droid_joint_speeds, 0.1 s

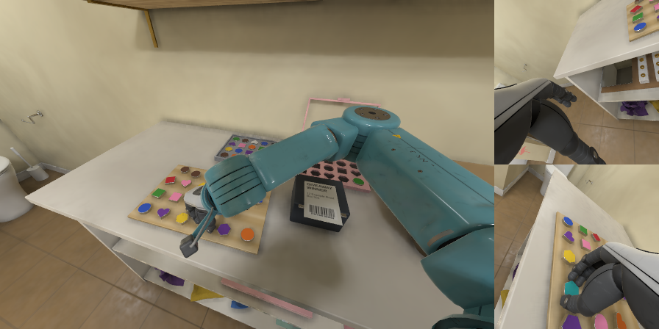R joints 109 30 -92 130 54 -82 83, 466 -34 23, 1 0 -100, 93 36 1, 25, tips 16 26 124, 24 66 125, 6 66 125. L joints 54 112 -31 141 81 -55 48, 418 363 84, 0 0 -100, -100 0 0, 96, tips 15 12 123, 21 -106 124, 4 -106 125. Torso joints 157. Base. Head -24 38. Camera 217 -35 380, 72 -32 -62, -41 -91 0

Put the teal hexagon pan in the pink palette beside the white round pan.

[0.02, 0.00, 0.02, 0.00, 0.03, -0.01, -0.01, 0.89, 0.000, 0.000, 0.000, 0.000, 0.000, 0.000, 0.000, 0.000, 0.000, 0.00, 0.00, 0.00, 0.00, 0.00, 0.00, 0.00, 0.00, 0.000, 0.000, 0.000, 0.000, 0.000, 0.000, 0.000, 0.000, 0.000, 0.000, 0.000, 0.000, 0.00, 0.00, 0.00]
